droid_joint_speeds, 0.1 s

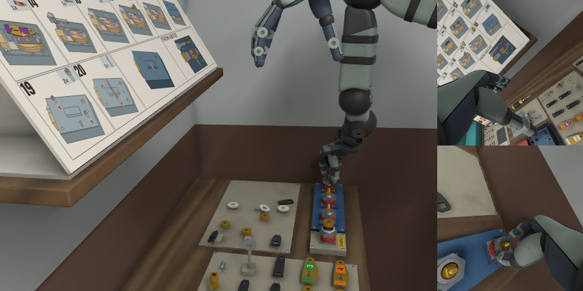R joints 117 22 -6 122 34 30 56, 367 -431 847, 1 0 -100, 37 -93 1, 14, tips 13 21 104, 14 58 105, 6 38 52, -9 36 47. L joints 164 1 45 99 42 -30 7, 487 21 1233, 0 0 -100, -100 0 0, 81, tips 13 10 103, 18 -89 104, 3 -89 105, -11 -90 102. Torso joints 776. Base. Camera 536 585 1320, 10 -93 -34, -99 -9 -6

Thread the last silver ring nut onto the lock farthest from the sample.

[-0.15, -0.06, 0.46, -0.70, 0.64, -1.73, 1.44, 1.00, 0.000, 0.000, 0.000, 0.000, 0.000, 0.000, 0.000, 0.000, 0.000, 0.000, 0.000, 0.000, 0.00, 0.00, 0.00, 0.00, 0.00, 0.00, 0.00, 0.00, 0.000, 0.000, 0.000, 0.000, 0.000, 0.000, 0.000, 0.000, 0.000, 0.000, 0.000, 0.000, 0.000, 0.000, 0.000, 0.00]
